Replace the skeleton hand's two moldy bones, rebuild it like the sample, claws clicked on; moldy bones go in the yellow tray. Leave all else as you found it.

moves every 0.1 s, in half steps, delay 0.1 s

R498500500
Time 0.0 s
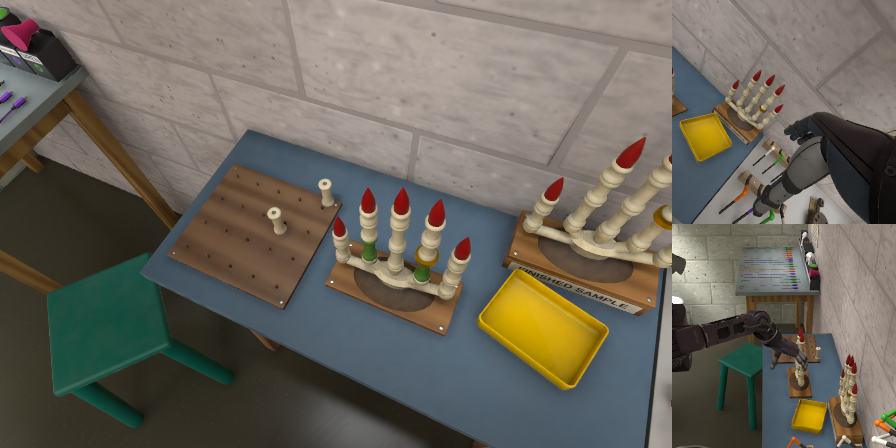C559 R590575258500600500534500594081t513490603i518589604m503590605r489590602l476588586e588533169

Rm500499500
Ri498500500m500484499r500491501l500498501
Ri496500500m500463488r500464495l502480506
Ri496500500m501452468r502446473l505455497
Ri497500500m502463463r502455456l506448474
Rm502482472l504465460
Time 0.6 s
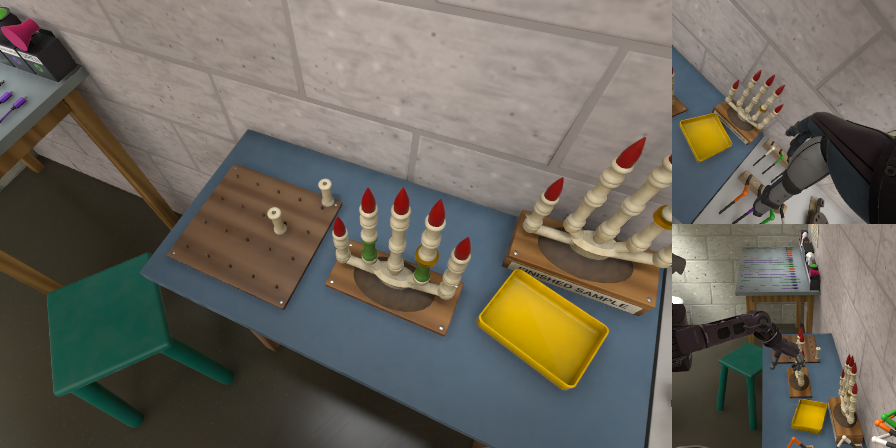C559 R590576258500600500534500594063t513490603i514589604m504541578r491537579l480545584e588533169

hold
Rm500498494l500499486
Rm500500496r500500498l501500498
Rr500500498l500500498 B500503502
Rm500501498l501500498 B499510507
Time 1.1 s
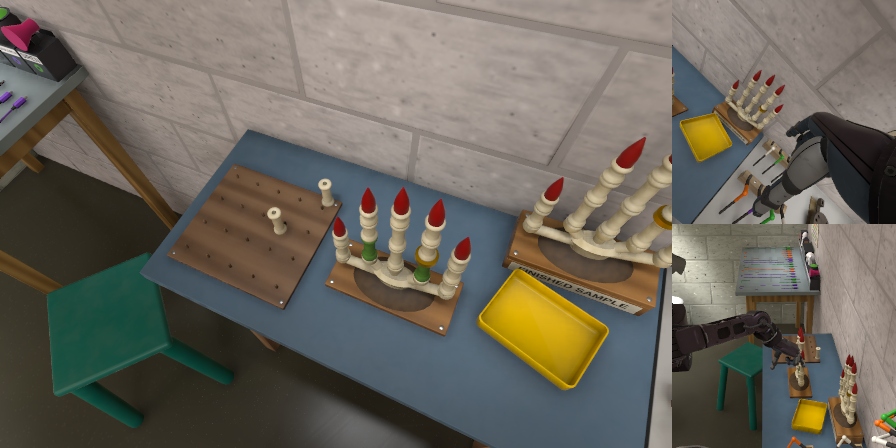C559 R590576259500600500534500594061t513489603i513589604m505536563r491533559l482532552e588533170

Rr500500498 B497521514
Rl500500499 B495532521
B493542527
Rr500500499 B491550533
B490556537
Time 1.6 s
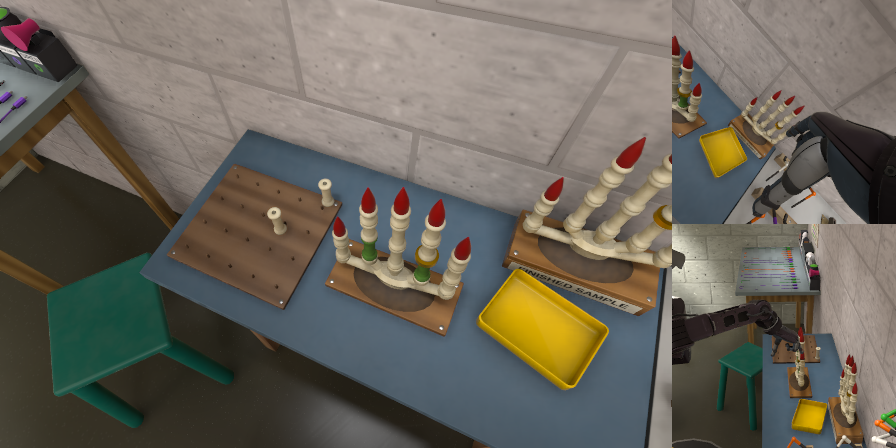C559 R565575271500600500526500597061t513489603i513589604m505537562r491533557l482532550e570533181

Rr500501499 B489562541
B489567544
B488569546
B488570547
B488567545
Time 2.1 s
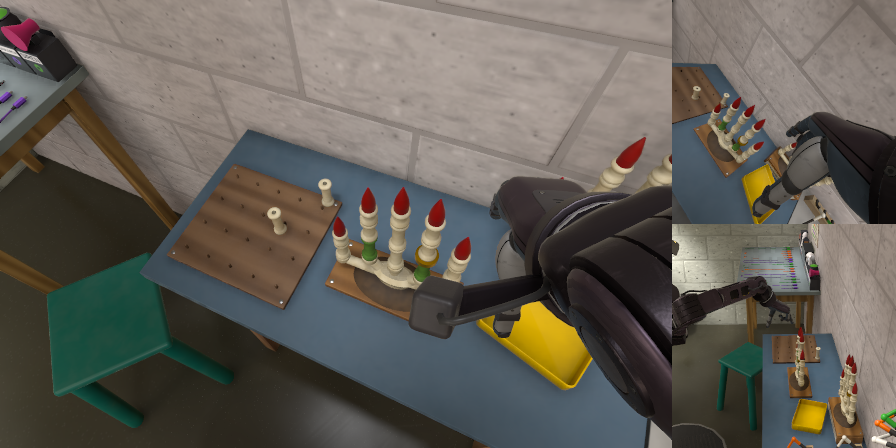C559 R513576288500600500510500599061t513489603i513589604m505537562r491534556l482532550e533533200

R500498496 B488564543
B489560540
B491554536
B493547531
B494538525
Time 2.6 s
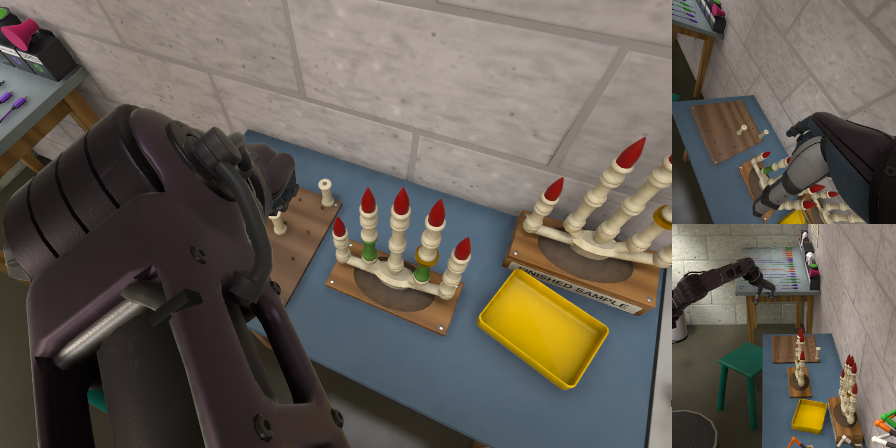C559 R467575295500600500496500600061t513489603i513589604m505537562r491534556l482532550e498533211

B496528519
B497518512
hold
hold
hold
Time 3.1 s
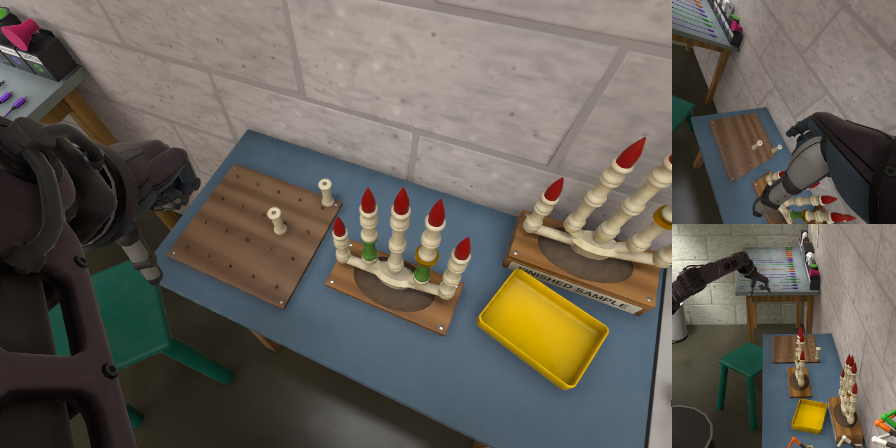C559 R454575296500600500493500600061t513489603i513589604m505537562r491534556l482532550e488533213

hold
hold
hold
hold
hold
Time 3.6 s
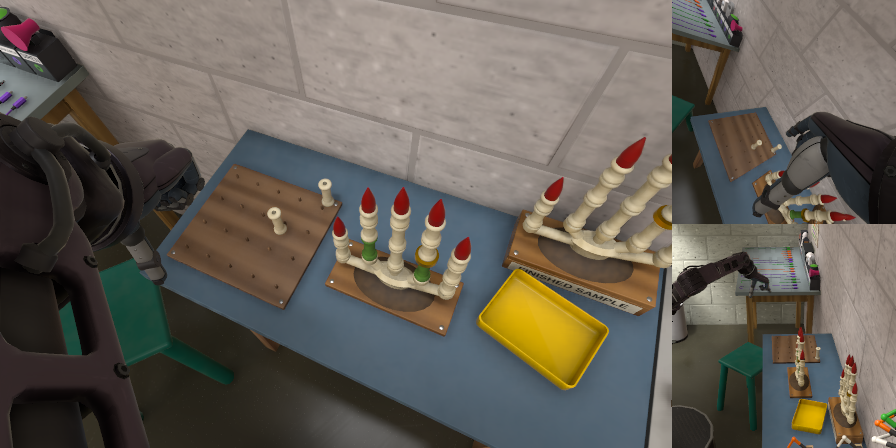C559 R454575296500600500492500600061t513489603i513589604m505537562r491534556l482532550e488533214

hold
R496510499e500512500
R496526499e500528500
R498542499e502544501
R498548499e502548501
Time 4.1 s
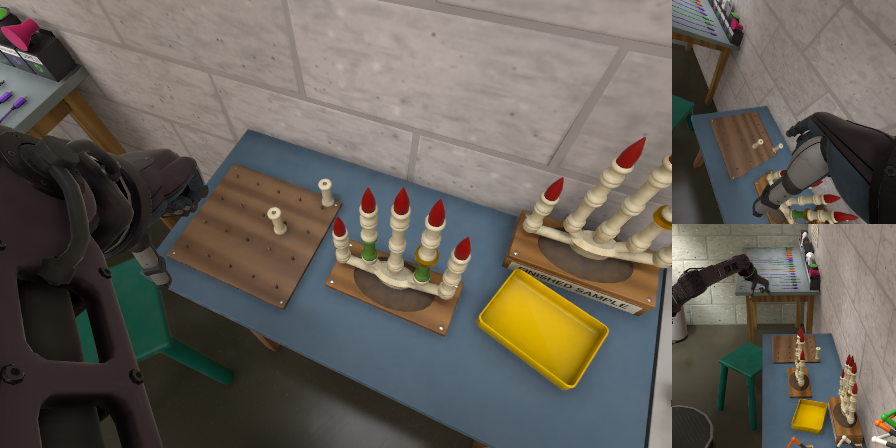C559 R454580296500600500493500600061t513489603i513589604m505537562r491534556l482532550e488538214

R498546499e502548501
R498536499e500542500
R498518499
hold
hold
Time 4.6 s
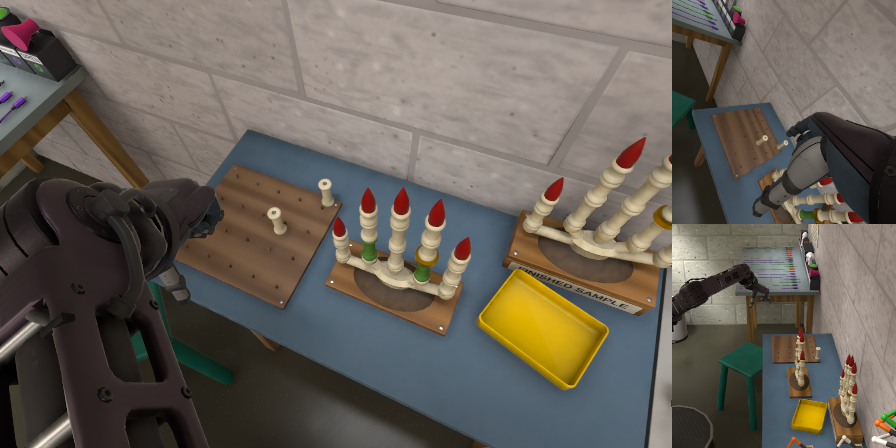C559 R454588296500600500493500600061t513489603i513589604m505537562r491534556l482532550e488545214

hold
R498500499
hold
E494501
E472502
E440505
E405508
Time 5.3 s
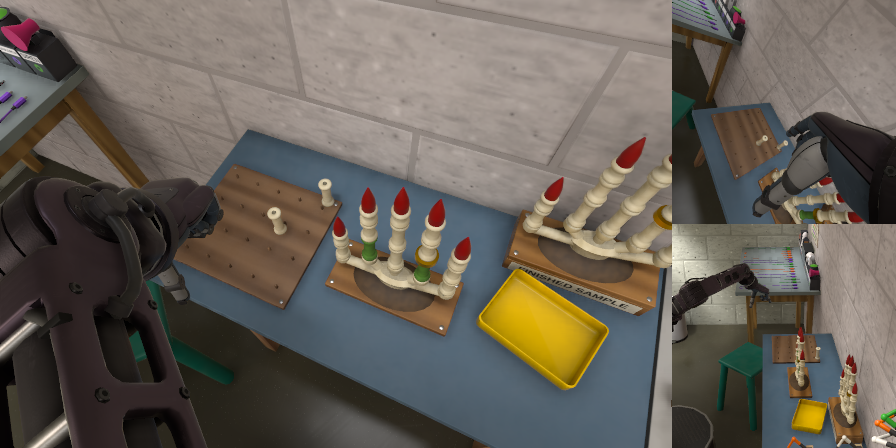C559 R454588296500600500493500600061t513489603i513589604m505537562r491534556l482532550e489545214

E379511
E367512
E372511
E392509
E426506
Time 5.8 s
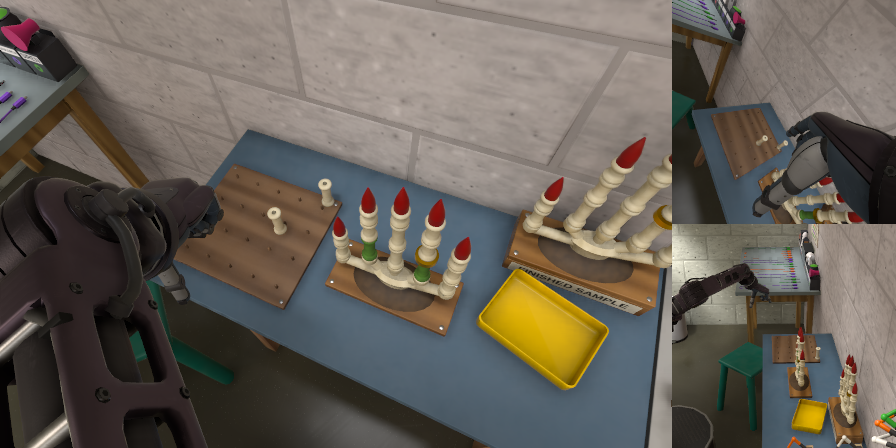C559 R454588296500600500493500600061t513489603i513589604m505537562r491534556l482532550e489545214

hold
hold
hold
hold
hold
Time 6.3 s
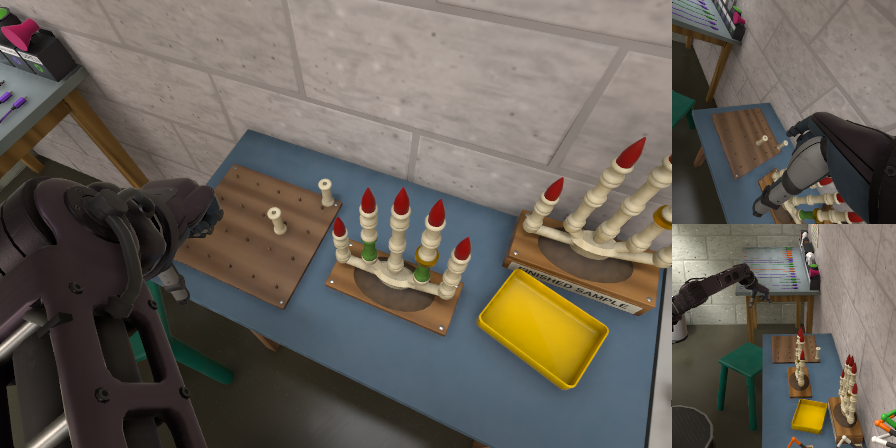C559 R454588296500600500493500600061t513489603i513589604m505537562r491534556l482532550e489545214

hold
Rt500501500i500499500
R507496503505500504500t500512501i500489501
R519494507511500509500i500487501
R534490516520500516500t500515501i500485501
R545490521528500520500t500512500i500487500
R550490524533502521500t500513500i500487500
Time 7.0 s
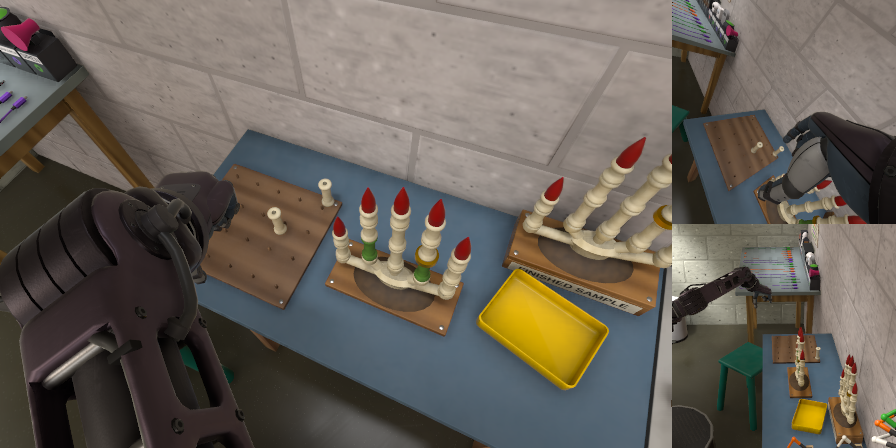C559 R460586299490599512493487599037t513505605i513572605m505537562r491534556l482532550e495553210

R552494523536504522500t500513500i500488500
R550496522535506520500t500506500i500495500
R551500519537508519500t501521495i502481495m500500498r500500498l500501498
R550504517536512517500t500502500i499498500m500499500r501500500l500501500
R546508515534514516500t500503500i500496500r500499500
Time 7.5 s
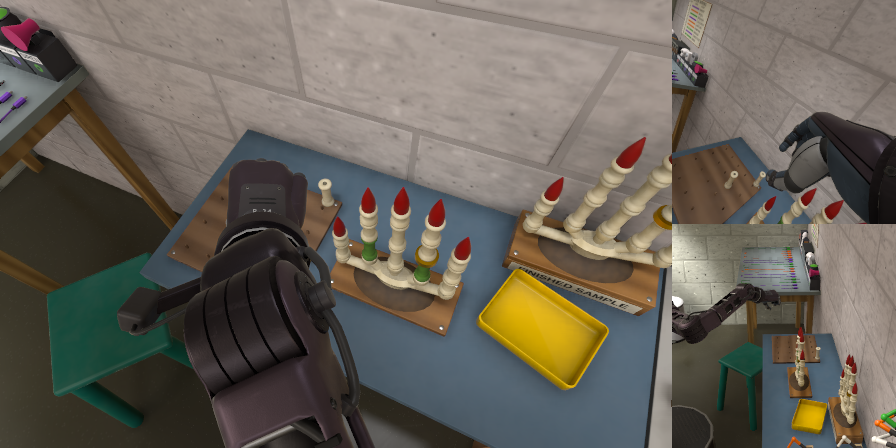C559 R473585305475587543503457590007t513525603i514552603m505537561r492534555l482533549e504579206

R544512512535518513500t499494502i498507502m500500501r500500501e495680525
R542518508533520509500e480660521
R543524503530526509500
R541526497529528507500t500499500i500502500
R536526493527530508500
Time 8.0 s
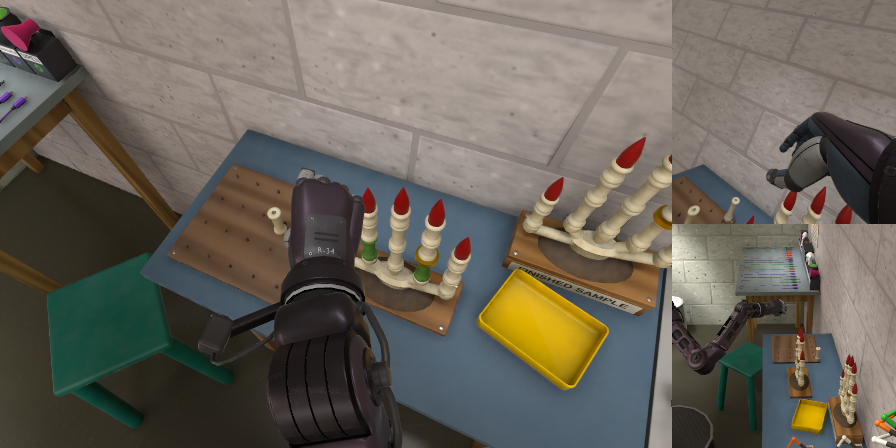C559 R484589308478569569524435572016t512519605i512559605m505537562r492534556l482533550e500616209

R531528492524532508500
R525528491522534507500
R521530491521536506500
R517528489519536507500
R514528488516536509500
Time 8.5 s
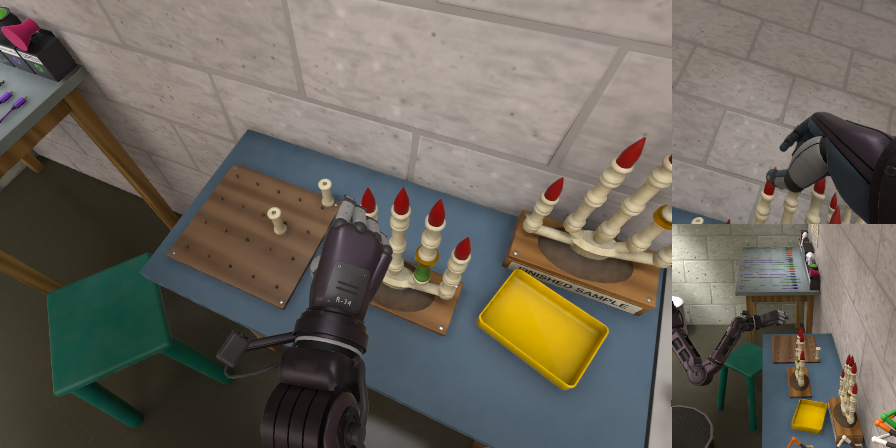C559 R492596306497553585546426548017t512519604i513560605m505537562r492534556l482533550e488638210

R511526488514538510500
R508522490513538513500
R504518492513538516500
R504512495511534517500
R502508496511534519500
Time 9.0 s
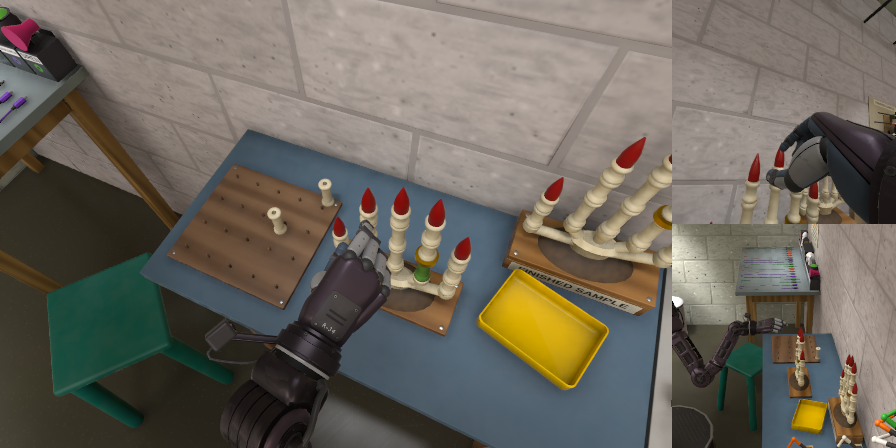C559 R495601304519544588567429522017t512519604i513560605m505537562r492534556l482533550e469652219

R499506498510534522500
R496502501509532525500
R492498503509530525500
R493496504509530525500
R490496507509530528500e422484564
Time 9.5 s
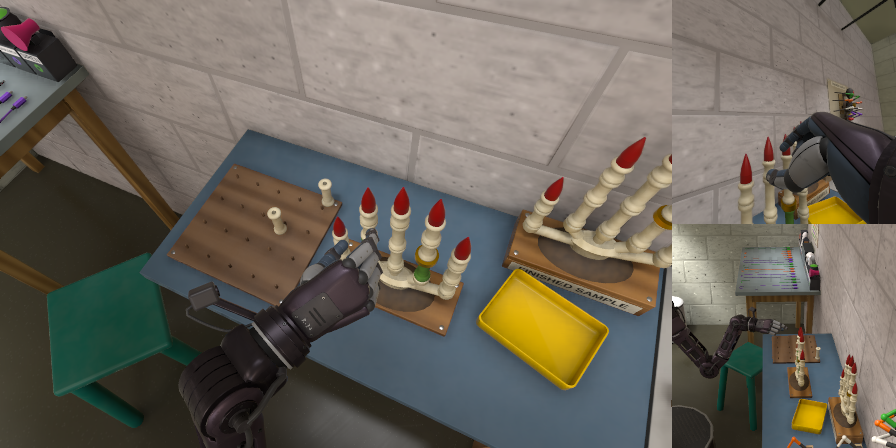C559 R495601304533542585583444495017t512519604i513560605m505537562r492534556l482533550e450654233

R488496508509528528500e417476567
R485496510509528528500e420470563
R486498512507528529500
R486498514507528529500
R486502514507528529500e437456547
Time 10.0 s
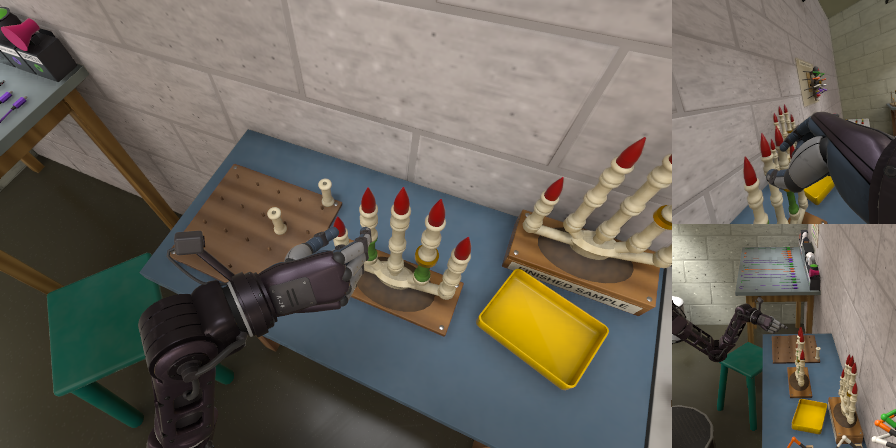C559 R493601307542546578590468471017t512519604i513560605m505537562r492534556l482533550e432646248

R484506516507528529500e446456541
R482508517506530527500e466460535
R485512517506532527500e466458532
R485518517505532526500e455450533
R485520517502530525500e446444531
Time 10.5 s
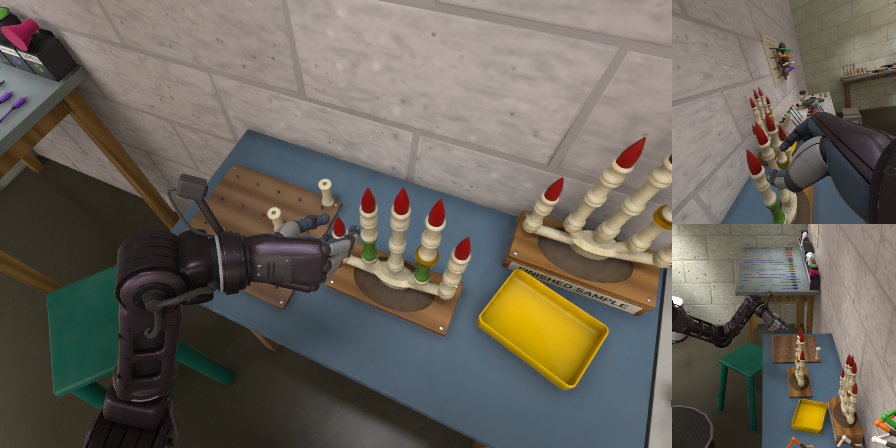C559 R489604311550553569584491446017t512519604i513560605m505537562r492534556l482533550e420635257

R486516514501524519500e458452523
R491510508502516513500e474466515
R495506503e488484508
hold
hold
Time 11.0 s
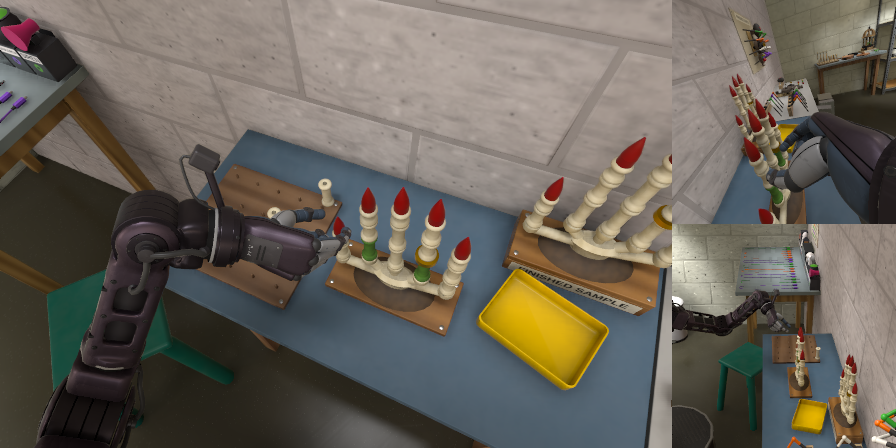C559 R488607313552557563577500436017t512519604i513560605m505537562r492534556l482533550e414628261

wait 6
R497496495
hold
hold
hold
R505502504498506501500
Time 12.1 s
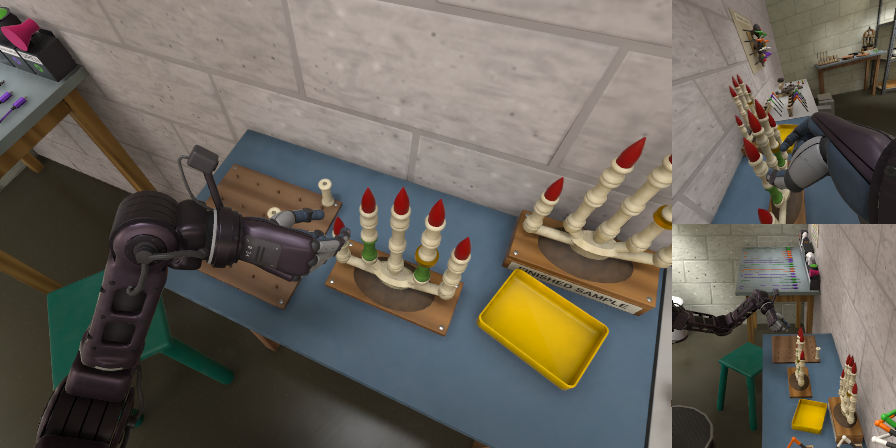C559 R487607313552557563577500436017t512519604i513560605m505537562r492534556l482533550e414628261

R513504508497512502500e508480512
R524508518496520505500e511464519
R531510525496522505500e518452527
R533510528497520502500e527454526
R532506527498512501500e532464519
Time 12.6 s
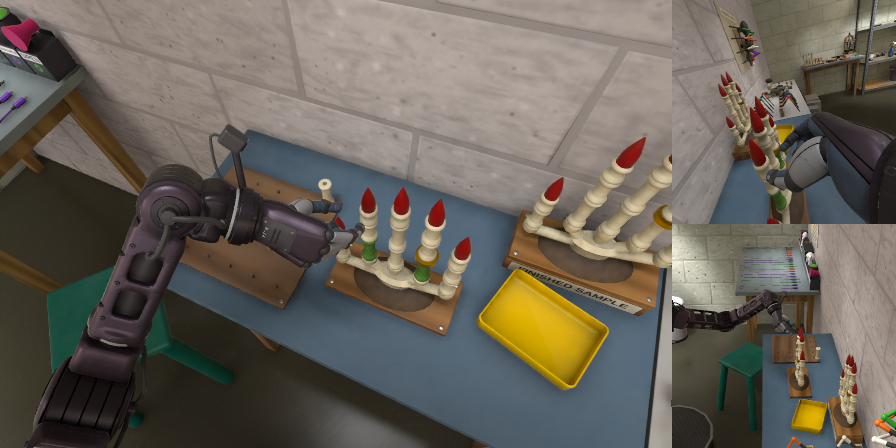C559 R494610318559561553567500425017t512519604i513560605m505537562r492534556l482533550e418620266

R525502519498506501500
R518500512
R507500507
R501498502
hold
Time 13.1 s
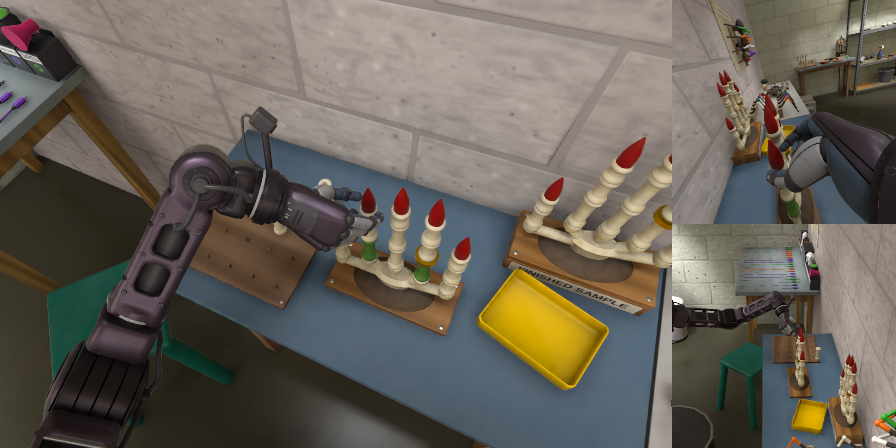C559 R498610321560562550564500423017t512519604i513560605m505537562r492534556l482533550e422616268

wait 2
Rt500505500i500496500
hold
Rt500505500i500496500
Rt500504500i500496500
Rt500504500i500496500
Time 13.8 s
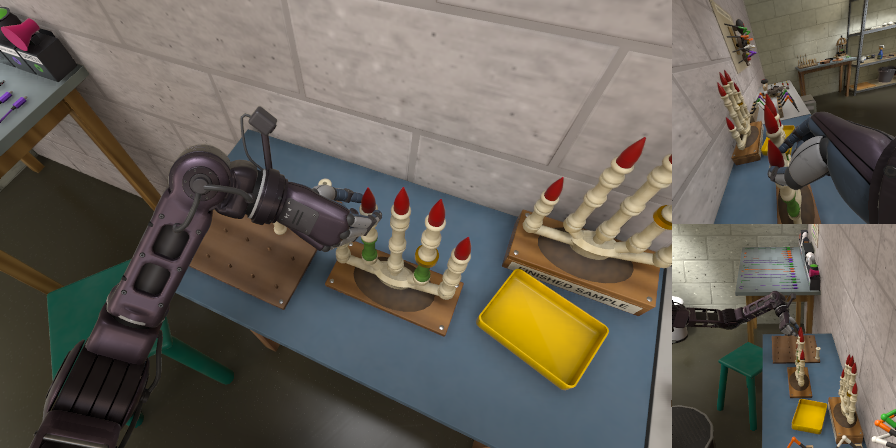C559 R498610321560562551565500424010t513524605i513556605m505537562r492534556l482533550e422616267

Rt500499500i500496500
Rt500499500i500496500
Ri500496500
Rt500502500i500499500
Rt501514496i502489496m500500499r500500499l501500499
Rt503525491i504478490m500500497r500500497l501500498
Rt504532485i506471484
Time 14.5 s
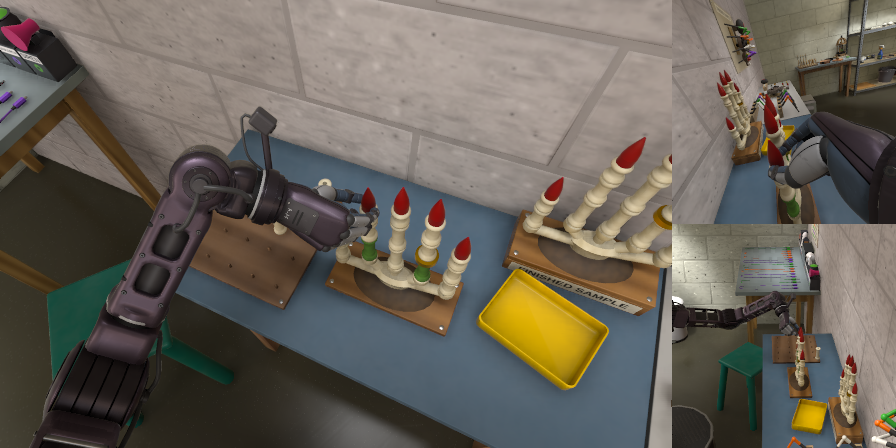C559 R498610321560562551565500424006t513525604i513551605m505537562r492534555l482533550e422616267

Rm500500497l500500498
Ri505471484m500500497r500500498l500500498
Rr500500498
Rm500500497r500500498l501500498
hold
Rm500500498r500500498l500500498
R498490497m500500498r500500498
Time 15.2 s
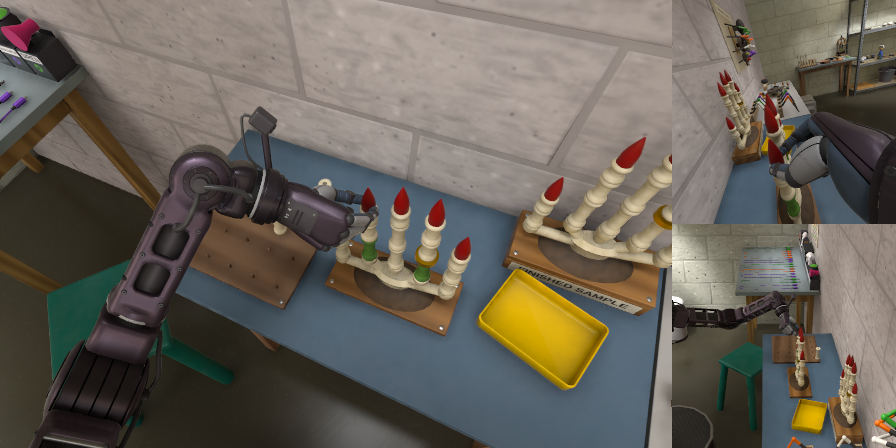C559 R498610321560562551565500424004t513527604i513550605m505537556r492534551l483533546e422616267

R498484497
R497474495m500500498r500501498l500501498
R497466495
R496464493e496476508
R499476498e494478506
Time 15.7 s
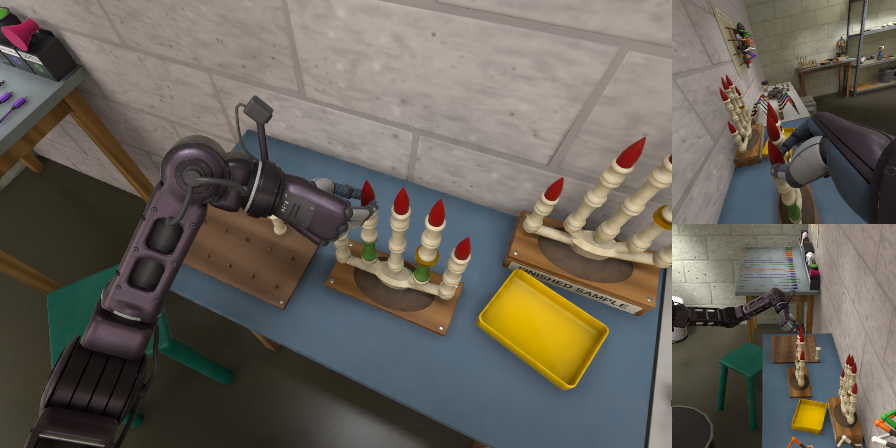C559 R498605321560562551564500424004t511527604i514551605m505537553r492534548l482534543e422613269

R498486501t506530486m500501499r499501499l500501500
hold
hold
R487498487
R476504478500498500500
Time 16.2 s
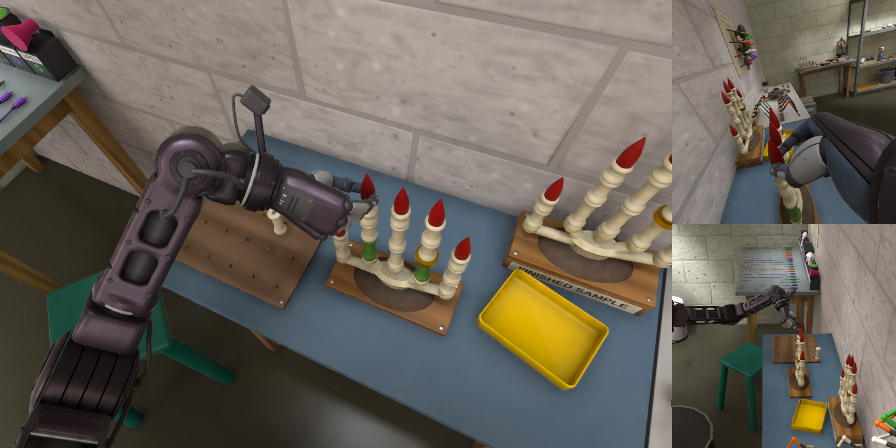C559 R498603321560562551565500424005t512527604i514551605m505538552r491535547l482535543e422611269

R465528466500490500500e466556477
R463556462502480499500e472590461
R468586466500470500500e487616444
R477600477500466500500e508618432
R487612487500462500500e527616422
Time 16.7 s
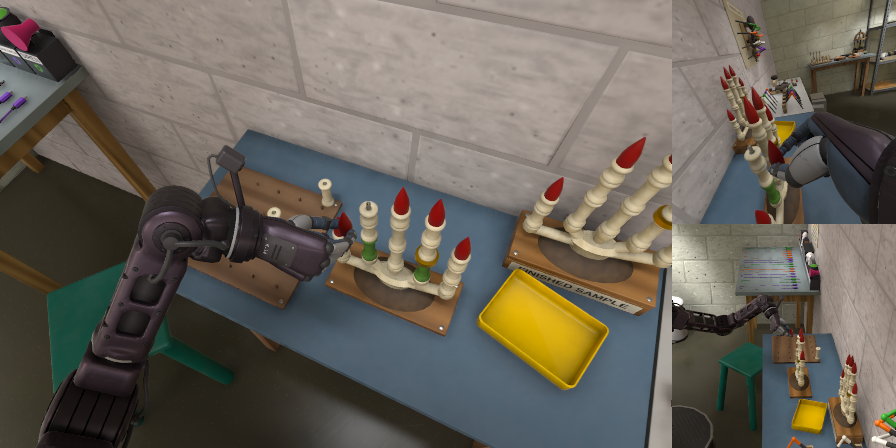C559 R490619314550562561578500437005t512527604i514551605m505538552r491535547l482535543e416634258

R492612496500462500500e545606417
R496614501500462500500e559596412
R498614504501462502500e550578416
R499610506501466502500e532556426
R499606506500470500500t507530485r500501500
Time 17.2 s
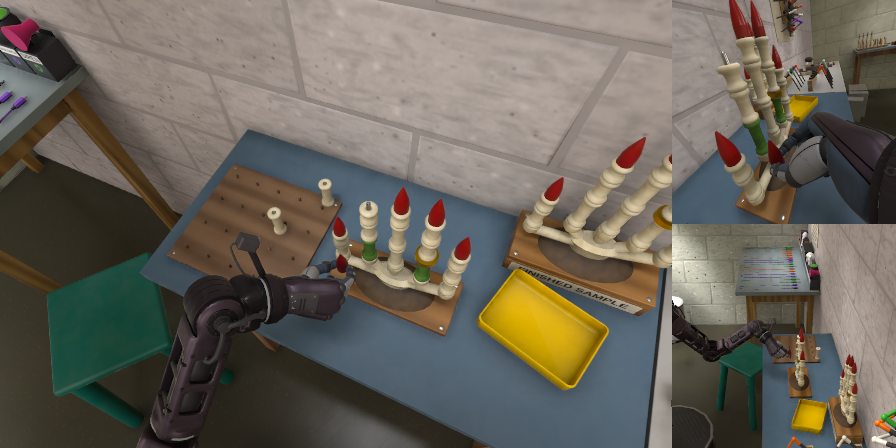C559 R488648315528562574594500465005t512527604i514551605m505538552r491535547l482535543e427655237

R499590506500478500500
R499568503e519520463
R498542501e522512476
R499524498500498500500t502529486e521508484
Re512504492
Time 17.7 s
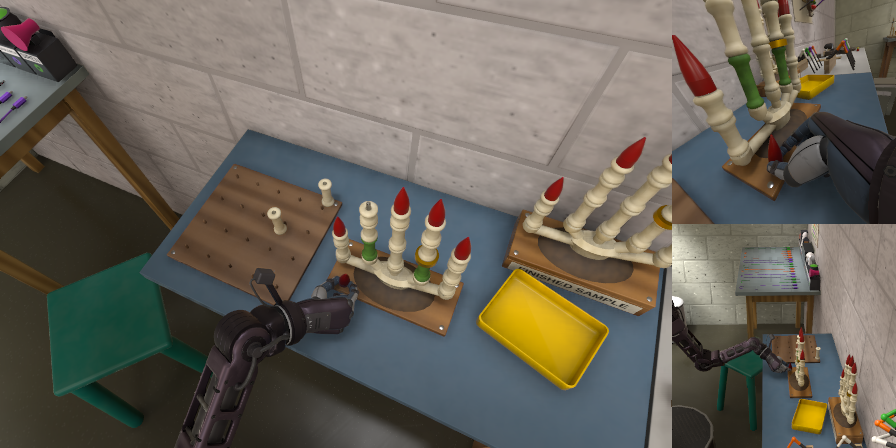C559 R488664316520562576597500475004t517527604i513551605m505538552r491536547l482535543e431660229

hold
R497498499
hold
Rt499529486
hold
hold
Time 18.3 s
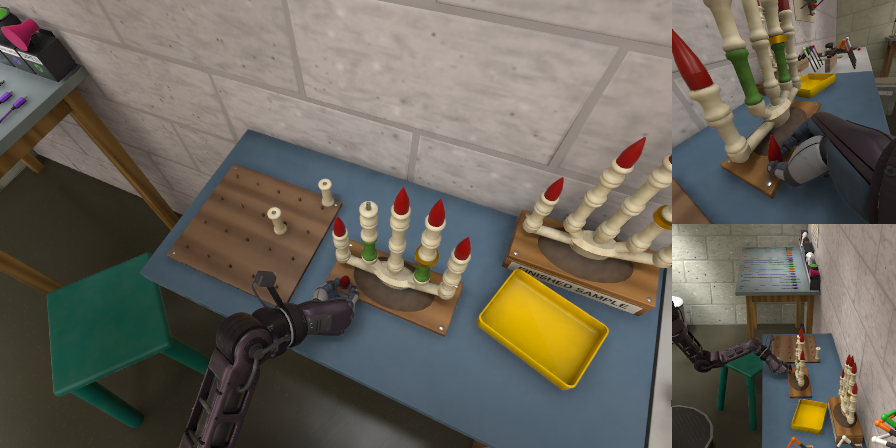C559 R488664315520562576597500475005t515527604i513551605m505538552r491536547l482535543e432660228

R498498501
hold
hold
hold
Rt501515495i502484494
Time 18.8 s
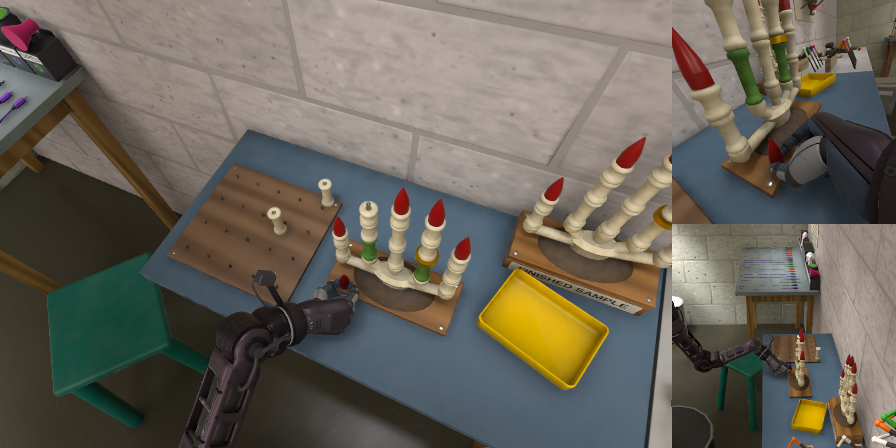C559 R488664316520562576597500475004t513527604i513551605m505538552r491536547l482535543e432660228

Rt501500500i500499500
Rt501498500i500502500
Rt501497500i500504500
Rt500493500i500508500m500500502r500500501l500500501
Rt500492500i500509500m500497504r500499504l501498503
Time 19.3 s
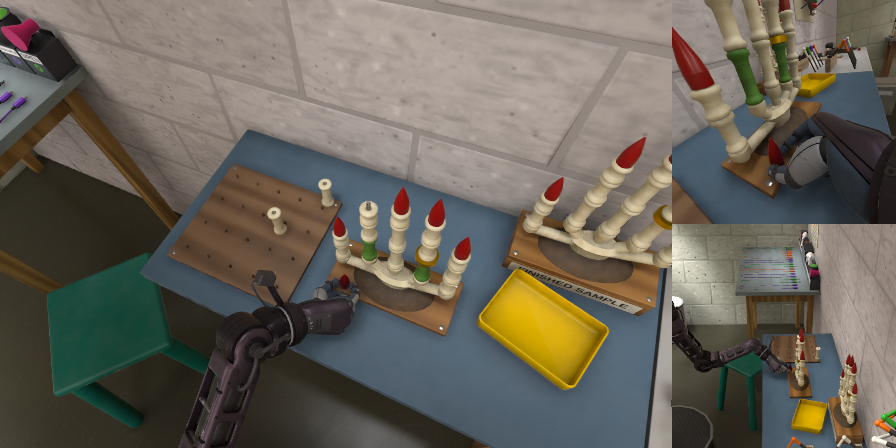C559 R488664316520562576597500475011t513523604i513555605m505538553r491536547l482535543e432660228

Rt500495500i500505500m500498506r500499503l500499503
Rt500498500i500501500m500499506r500498505l501498505
Rm500500505r500499504
Rm500501504r500499504
Rr500500502
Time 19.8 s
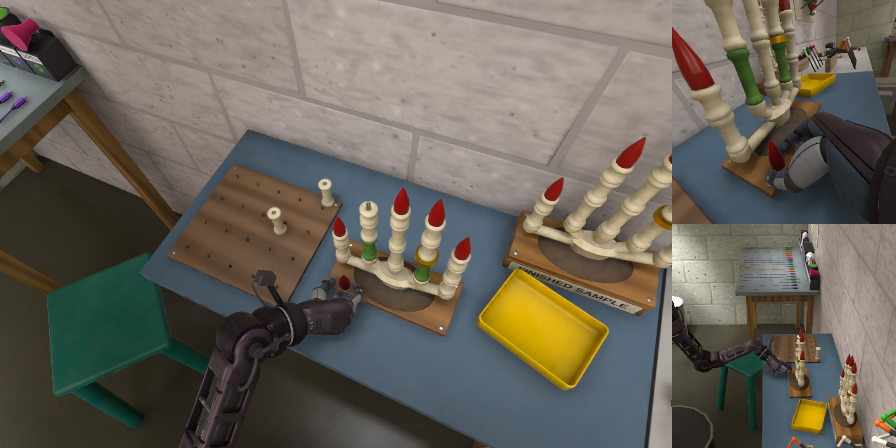C559 R488664316520562576597500475017t513518604i513560605m506536560r491534553l482533549e432660228

Rl500500501
Rr500500501
R498498497
R497494488
R493486476500502500500
R489460466500504500500
R489434466500508500500
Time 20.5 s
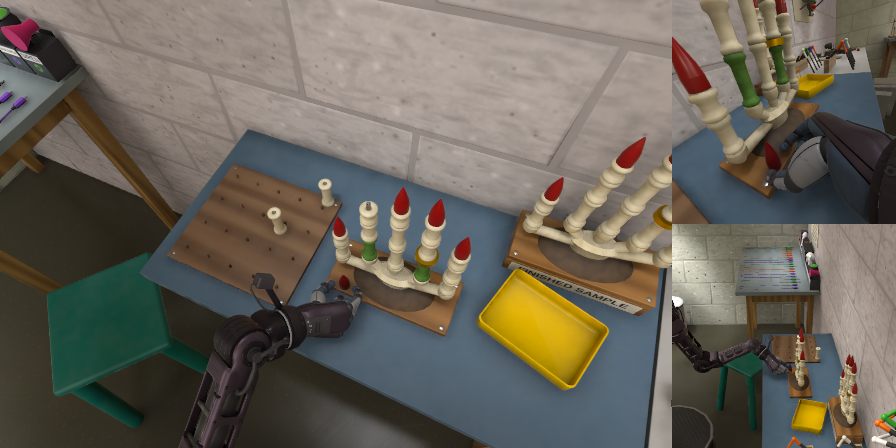C559 R487662313520562576597500474018t513518604i513560605m506537562r491534555l482533550e430661227

R496414483500520500500
R502408503500534500500
R504404517498540501500e469440595
R504404517498542501500e456424599
R506404516500542500500e446408599
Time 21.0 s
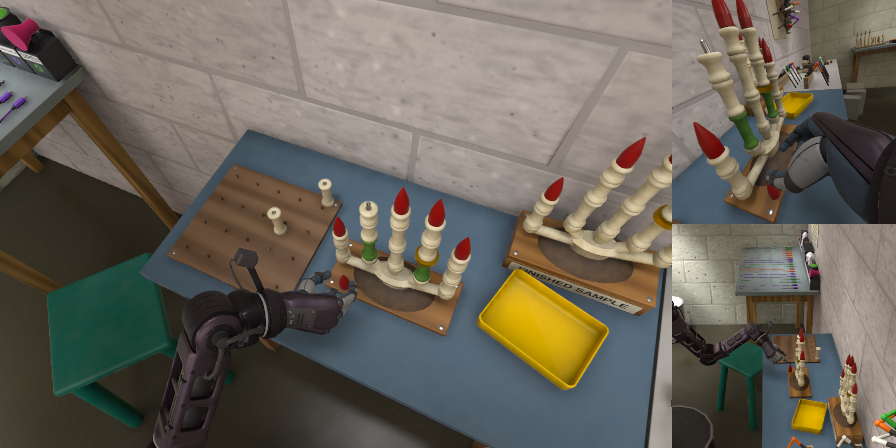C559 R488641311537562569588501453018t513518604i513560605m506537562r491534555l482533550e423650244

R506404516499542498500e448396592
R509406518497540499500e463388582
R514412522500538500500e479384574
R527438530500526500500e511408555
R538466535500512500500e536438536
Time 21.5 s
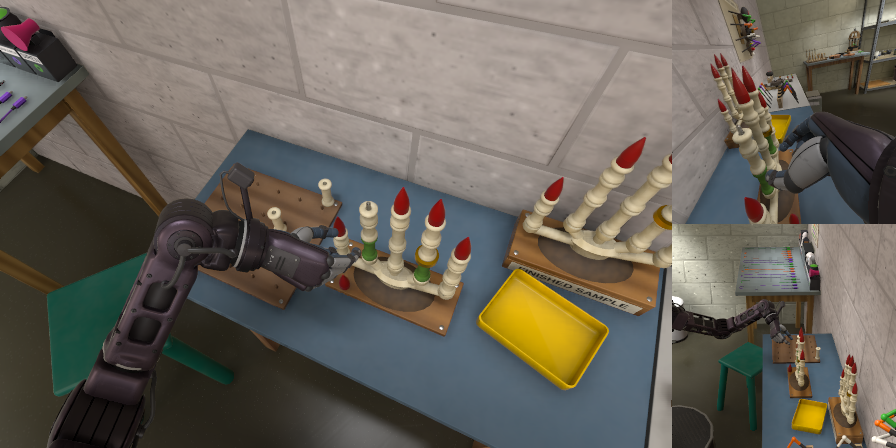C559 R491618316557563553567501426018t513518604i513560605m506537562r491534555l482533550e416624264

R539488529
R526496521
R511498509502500499500
hold
hold
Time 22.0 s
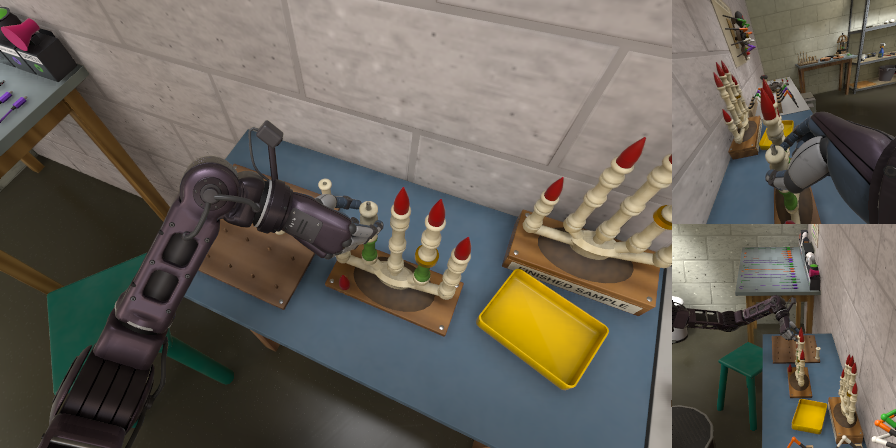C559 R499616322559563550565500424018t513518604i513560605m506537562r491534555l482533550e423619267

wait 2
Rt500505500i500495500
hold
Ri500495500
Rt499504500i500495500
Rt499504500i500495500
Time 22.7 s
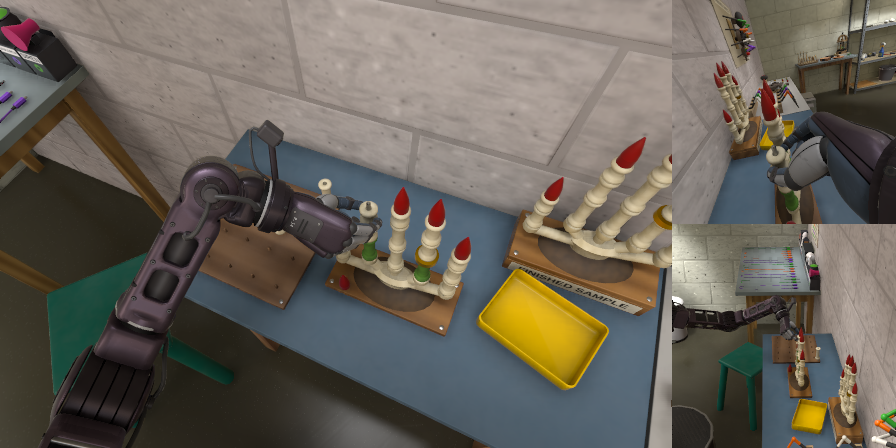C559 R499616322559563551565501424011t513523604i513555605m506537562r491534555l482533550e423619266

Ri500494500
Rt500504500i500494500
Rt500502500i500496499
Rt501507498i501493497m500500499r500500499l500500499
Rt501512496i502489495m500500497r500500497l501500498
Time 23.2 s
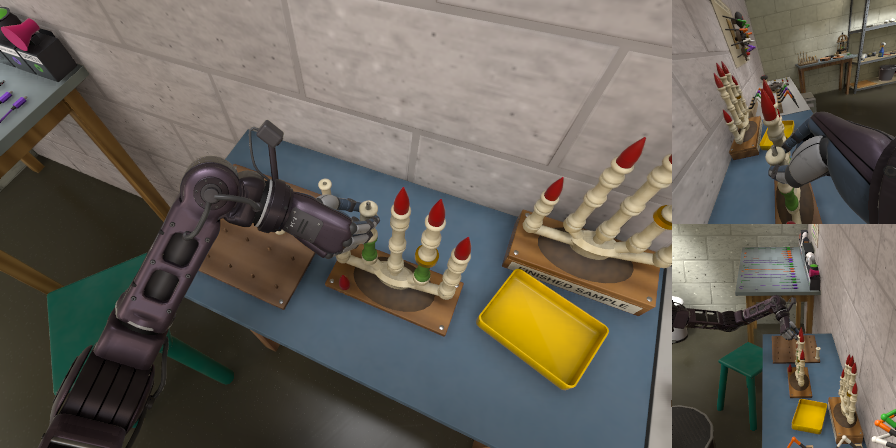C559 R499616322559563551565501424007t512525605i513551606m506537562r491534555l482533550e423619266

R497492499i502489496
R499482498t501512496i502488496m500500497l501500498
R499462498m500500497r500500498l501500498
R499442498r500500498e497460514
R499436498t501508498i501491497m500500497r500500498l500500498e493452514
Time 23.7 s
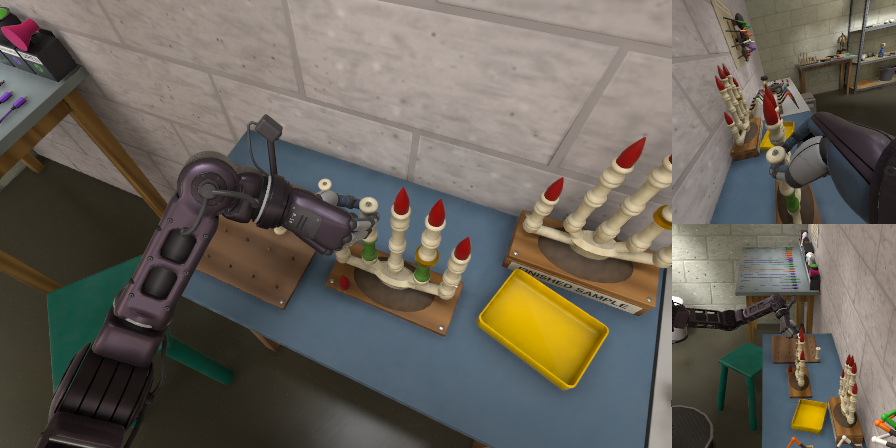C559 R499611322559563551565501424005t512526604i513550605m506537558r492534552l483533547e423615268

R498450497t501505499i501495498r500500498l500500498e496462512
R498470497r500501498l500501499e499480506
R499486498r500501499e499490503
Ri501494499l500501500
hold
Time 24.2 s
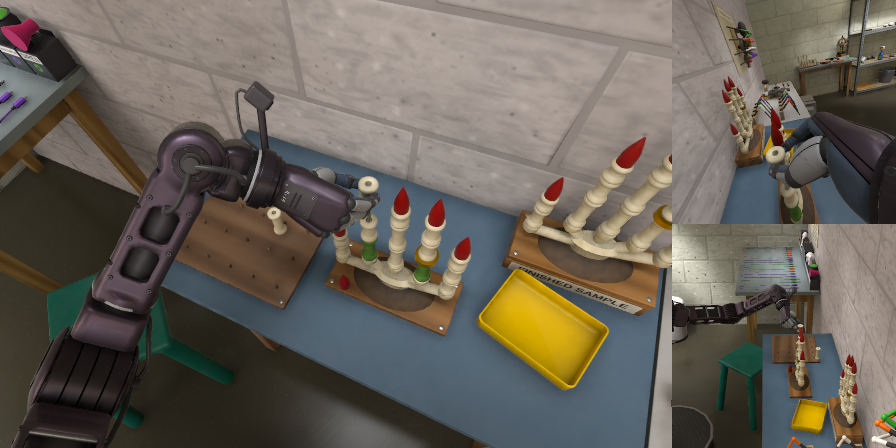C559 R499603322559563551565501424006t513526604i513551605m506537555r492534550l482534545e422609270

hold
hold
hold
R487498487
R475498473
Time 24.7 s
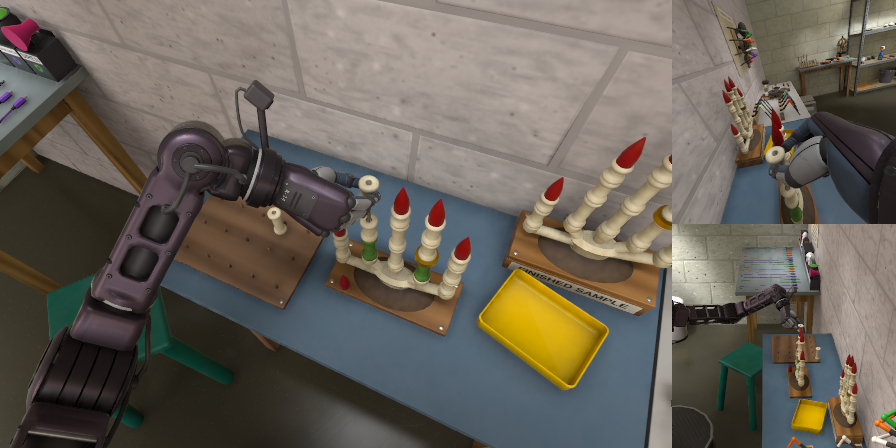C559 R499603322559563551565501424006t513526604i513551606m506537555r492534550l482534545e421609269

R466500446499492498500e459546482
R471510423499484498500e460572469
R497544420502476499500m500500501r500501500e487598458
R528574431502474499500t501507498i501492497e525612447
R550594445502474499500t501509498i501491497m500500499r500501499l500500499e555616439
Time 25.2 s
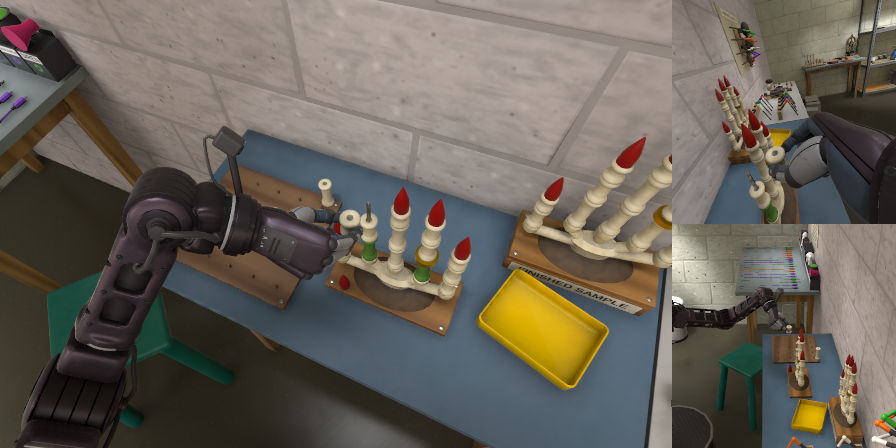C559 R494608307553562558574501433006t513526604i513551606m506537556r492535550l482534545e417629261

R555598456500474500500t501510498i501490497r500501498e566608430
R555602463500476500500t501511497m500500498l500501498e560592428
R557600469502476499500m500501498
R559600480502476499500r499501499
R563598489502476499500t501511497i502488496
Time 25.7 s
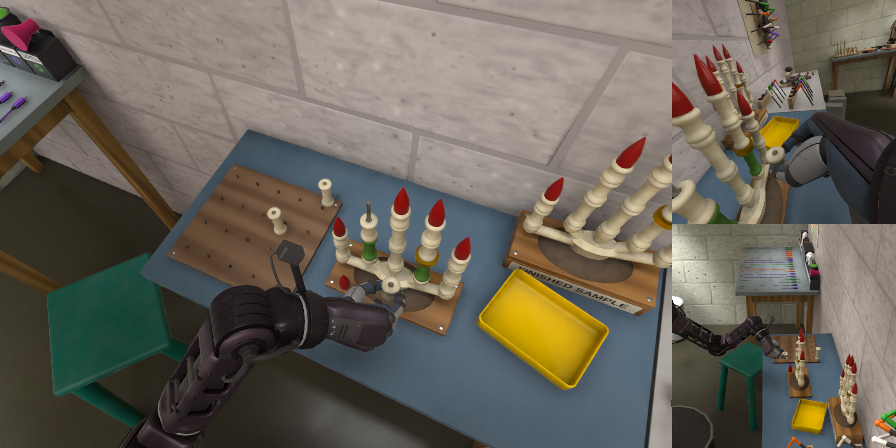C559 R508634298539561569587500450005t513526604i513551606m506537554r492536548l482535543e430650244

R564600503502476499500i502487495
R560596511502478499500t501511496
R541586511500486500500
R521570506500492500500
R504548502i502489496e507510481
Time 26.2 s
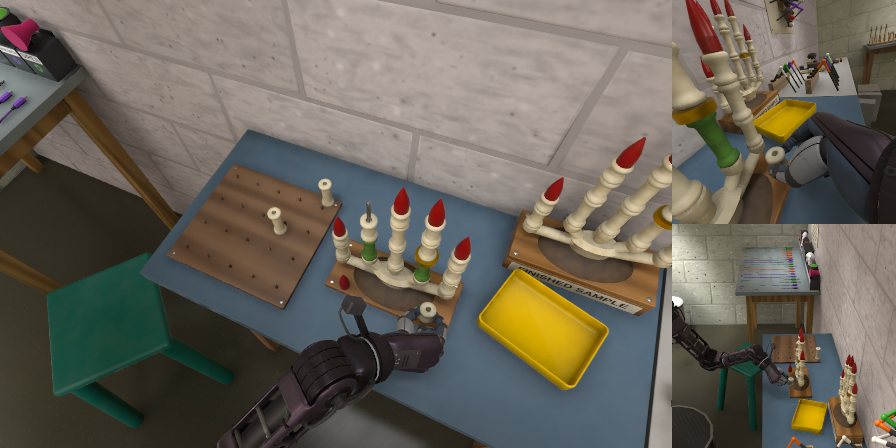C559 R522657300527561574594500465006t513526604i513549605m506538553r491536547l482535543e439657233

R498528501t501509498i501493498e504506488
Rt501506499i501496499r500499500e501502494
R497502499m500499501r500499501l500499501
Rm500499502r500499502
Rl501499502
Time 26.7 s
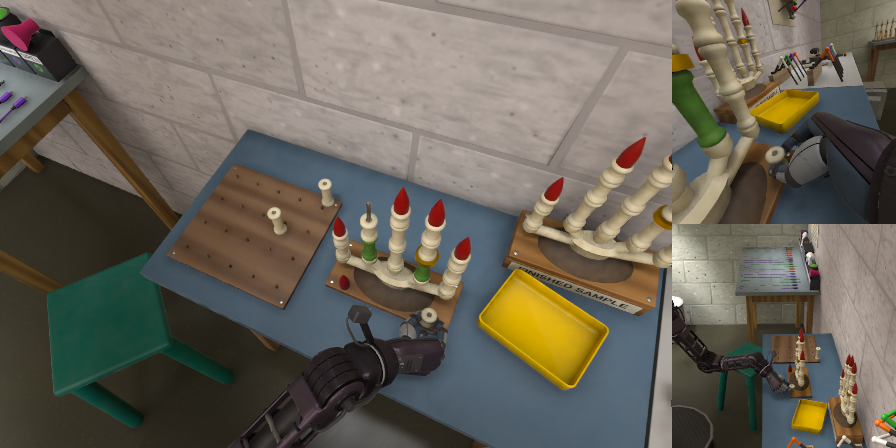C559 R522663300527561575594500466006t513526604i514551606m506537554r491535549l481534544e439658232

hold
Rt500503499i500497499l501500500
Rt500499500i500499500m500500499r500500499l499500499
Rt500498500i500502500
Rt500496500i500504500
Rt500492500i500510500m500500502r500500501l501500501
